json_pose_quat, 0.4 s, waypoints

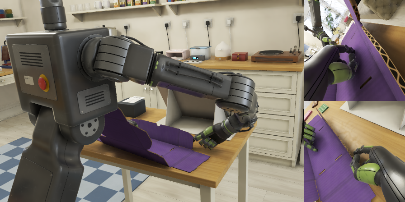R 413 -189 833, -73 45 -52, 66 66 -35, 0, tips 33 78 95, 29 110 121, 5 40 64, -10 38 58, -22 38 55. L 349 76 793, 28 -34 -90, 13 94 -32, 0, tips 33 -78 95, 29 -111 121, 5 -40 64, -10 -38 59, -22 -37 54. Base. Camera -434 -757 1335, 71 64 -29, 65 -75 -8
{"right": {"position": [0.413, -0.189, 0.833], "rotation": [0.488, -0.411, -0.769, -0.031], "gripper": 0.000, "thumb": [0.033, 0.078, 0.095], "index": [0.029, 0.110, 0.121], "middle": [0.005, 0.040, 0.064], "ring": [-0.010, 0.038, 0.058], "little": [-0.022, 0.038, 0.055]}, "left": {"position": [0.349, 0.076, 0.793], "rotation": [0.149, 0.041, 0.973, -0.171], "gripper": 0.000, "thumb": [0.033, -0.078, 0.095], "index": [0.029, -0.111, 0.121], "middle": [0.005, -0.040, 0.064], "ring": [-0.010, -0.038, 0.059], "little": [-0.022, -0.037, 0.054]}, "base": [0.000, 0.000, 0.000]}

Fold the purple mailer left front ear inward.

{"right": {"position": [0.375, -0.189, 0.834], "rotation": [0.407, -0.439, -0.797, -0.080], "thumb": [0.033, 0.079, 0.095], "index": [0.028, 0.110, 0.122]}, "left": {"position": [0.348, 0.078, 0.787], "rotation": [0.150, 0.043, 0.975, -0.156], "thumb": [0.033, -0.079, 0.095], "index": [0.030, -0.103, 0.124], "little": [-0.022, -0.038, 0.055]}}
